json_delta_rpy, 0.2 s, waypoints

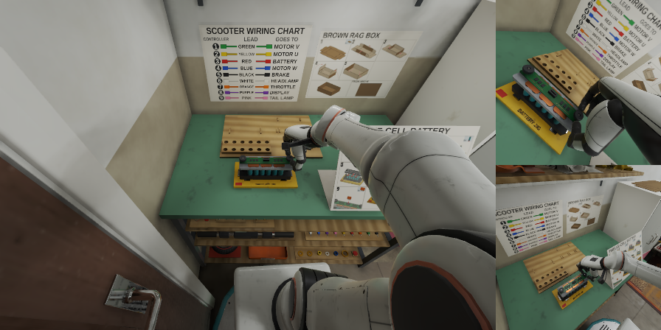R 509 -35 96, 1 0 -100, 99 13 2, 15, tips 24 41 154, 24 93 157, 9 61 106, -14 57 94, -30 55 84. Base. Camera 19 152 635, 66 -3 -75, -5 -100 0

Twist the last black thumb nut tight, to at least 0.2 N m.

{"arm": {"position": {"x": 1.1, "y": 0.1, "z": 0.5}, "rotation": {"roll": 0.6, "pitch": -0.2, "yaw": 19.5}, "grip": 0.10, "thumb": {"thumb_x": 0.1, "thumb_y": 0.1, "thumb_z": 0.0}, "index": {"index_x": -0.4, "index_y": -1.0, "index_z": -0.3}, "middle": {"middle_x": 0.0, "middle_y": 0.0, "middle_z": 0.1}, "ring": {"ring_x": -0.1, "ring_y": -0.1, "ring_z": 0.0}, "little": {"little_x": -0.4, "little_y": -0.1, "little_z": 0.2}}, "base": {"forward": 0.1, "left": 0.1, "turn_left": 0.0}}
